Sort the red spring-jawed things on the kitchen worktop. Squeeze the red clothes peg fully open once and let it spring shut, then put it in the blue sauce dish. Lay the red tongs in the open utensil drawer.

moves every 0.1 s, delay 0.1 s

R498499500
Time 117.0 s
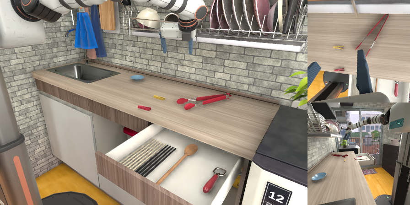C524 R538544472517586548595498470096e477487405

R498502500
R498509500e500510500
R499517500e500518500
R499522500e500522501
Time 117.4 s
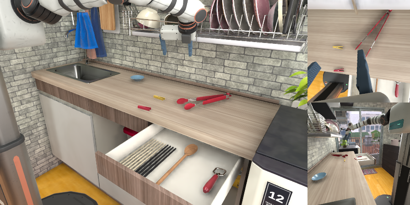C524 R537547472517586548595498470096e477489404

R499524500e500522501
R498523501e500522500
R498521501e500522500
R498518500e500521500
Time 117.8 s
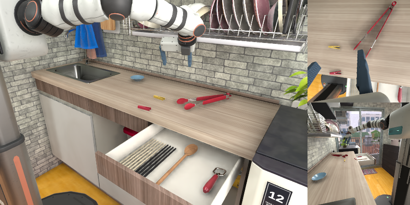C524 R538558472517586548595498470096e477498405

R498513499e500519499
Re500512499
R499500500
hold
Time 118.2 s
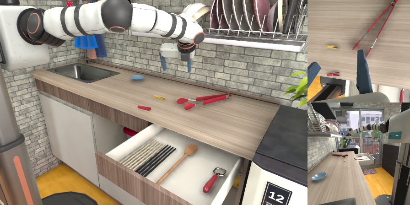C524 R538563472517586549595498470096e477506404

hold
R498500500
R497501500500499500460
R494505500502496501460
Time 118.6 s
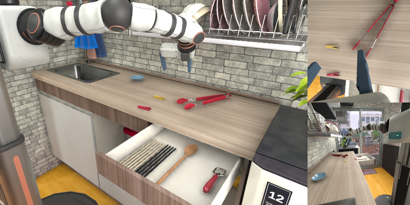C524 R538563472517586548595498470096e477506405

R490511499504493501460
R485517498506490502460
R481521498507487502484
R479523497508485502500
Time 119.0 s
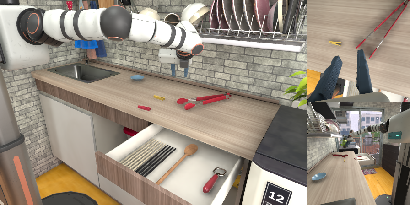C524 R533569472508582556598502483039e476511402

R477523496508485502500
R476521496508486502500
R476520496508486502500
R476520495508487501500e494517495
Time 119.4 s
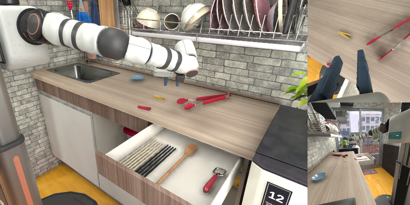C524 R524579470492574566600505506039e474524398

R476519494507488501500e494513495
R474518493507488500500e495513494
R473517493508488500500e492514494
R474515492508489500500e493513494
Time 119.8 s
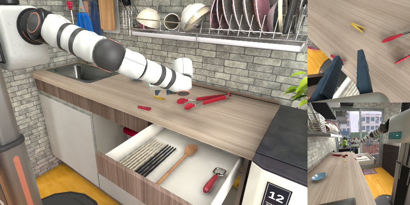C524 R513588467478566572597504525039e471531395

R476513493507490500500
R480510495505492500500
R485507496504494500500
R491503497
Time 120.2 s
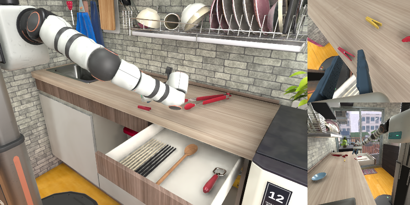C524 R504593465468558575592501539039e468537393

R496500499
R498499500500500500500
hold
R498500502
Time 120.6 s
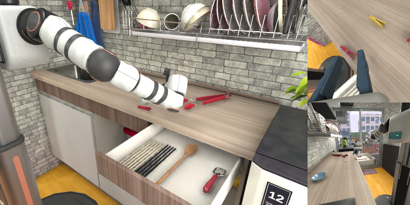C524 R503594464467557575592500540039e467537392

R493501507
R488502513
R487507514500499500500
R488512512
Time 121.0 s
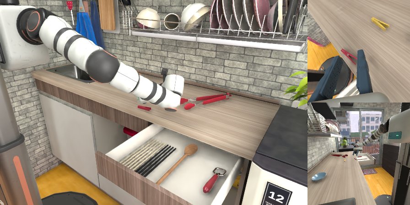C524 R500595468467557575591500540039e467538392

R493514507
R497515501
R497513499
R497510500
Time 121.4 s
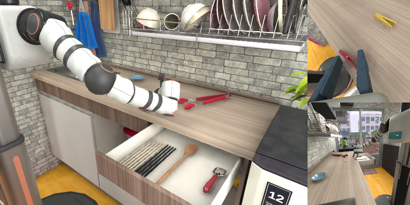C524 R498602470466557575591500541039e463548395

R498505500
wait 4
R499499501
hold
hold
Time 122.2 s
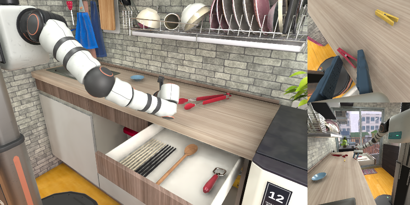C524 R497604470466557575591500541039e463550396

R498499500500500500461
hold
hold
R499500501
hold
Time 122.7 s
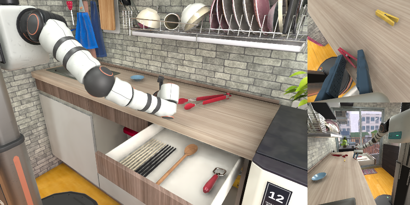C524 R497603470466557575591500541020e463550396

hold
hold
hold
R499499500500500500517
hold
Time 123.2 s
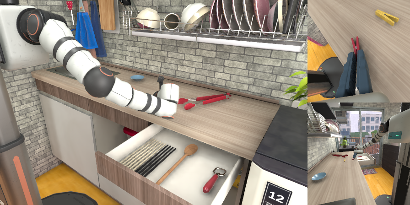C524 R497604470466557575591500541007e462550396

hold
hold
hold
hold
R494500509
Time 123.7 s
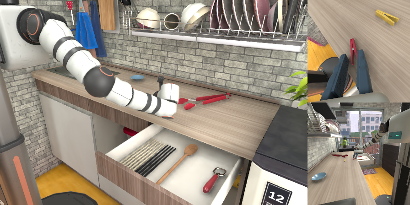C524 R497604470466557575591500541024e463550396

R489500517
R488499519
R490500516
R494500510
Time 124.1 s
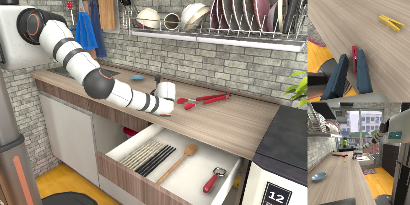C524 R494604476466557575591500541024e462552397

hold
hold
hold
R499499500499500499484
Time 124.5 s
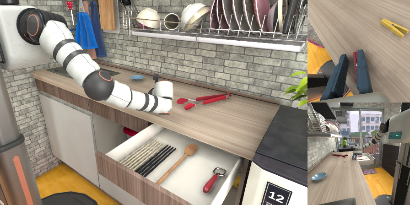C524 R492604478466557575591500541024e461554397

hold
R499500500500500500500
hold
hold
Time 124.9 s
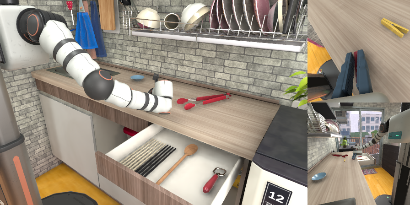C524 R492604478467558575591500541011e461553397

R499500501
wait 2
R499488501
R498476505
R496473521501502500500
R494475537503505501500
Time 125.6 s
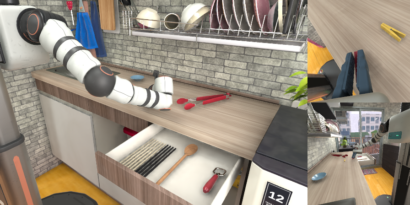C524 R492599479467558575591500541011e463548395

R494481548504507501500
R494487553504507500500
R494492554503507500500
R494494554502508500500
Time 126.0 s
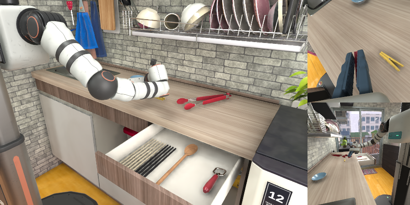C524 R490590498473554580595499532011e463557404

R493495555502508500500
R493496555501507501500
R492496555500507501500
R491496554499507501500
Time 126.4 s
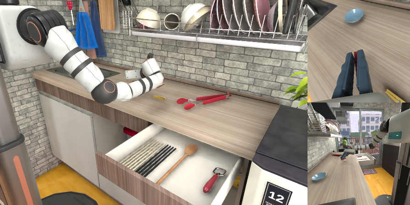C524 R487588522482552584598499521011e458568423

R491496553498508500500
R490496553498508500500
R489496553498508500500
R488497553498508500500
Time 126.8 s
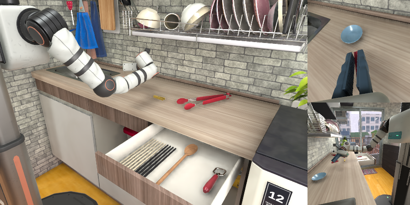C524 R484587546492553584600500510011e453570445

R486501552497507500500
R485505550497507500500
R487511541498506500500
R489516529498504500500
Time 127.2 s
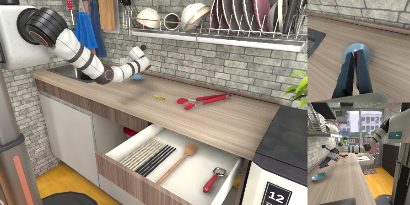C524 R479588569502556583600500498011e448563465

R492521516
R495523506
R497519501
R497513499
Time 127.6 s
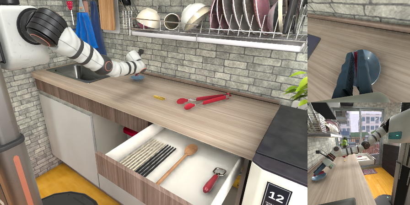C524 R477596578505558581600500494011e446557473

R497507499
hold
hold
R499500500
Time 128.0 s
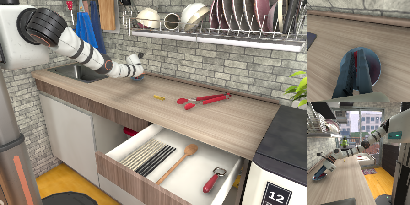C524 R476600578505558582600500494011e446556473

hold
R499500500500500499508
hold
R498500500500500500500
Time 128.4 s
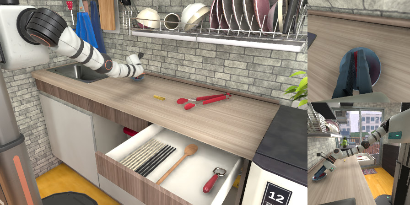C524 R476600578505558582600500494011e446556474

hold
hold
hold
R498494499
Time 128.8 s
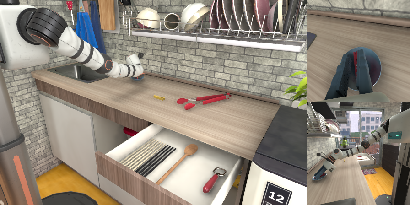C524 R476600578505558582600500494019e446556474

R498485499
R503478496500501500500
R512473489500504500500
R522475480499508500500
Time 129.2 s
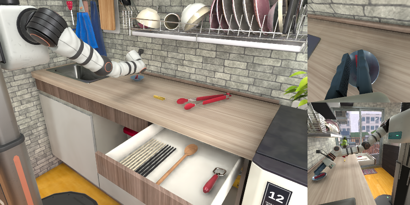C524 R478593577506558582600500493019e446558472

R532484472499511501500
R538492468499512501500
R540496466499512501500
R540498466499512501500
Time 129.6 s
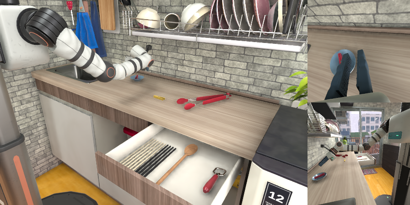C524 R493587564518559579597501476019e450562464

R539500465499512501500
R539500464499513500500
R539500463499513500500
R537500463499512500500
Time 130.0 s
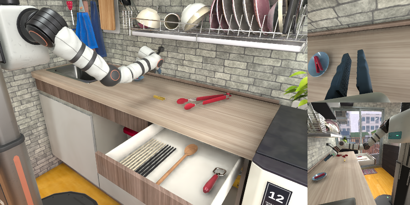C524 R511587548532561573591502459019e457563454

R536500462499512500500
R536500461499513500500
R535500461499513500500
R534500460499512500500
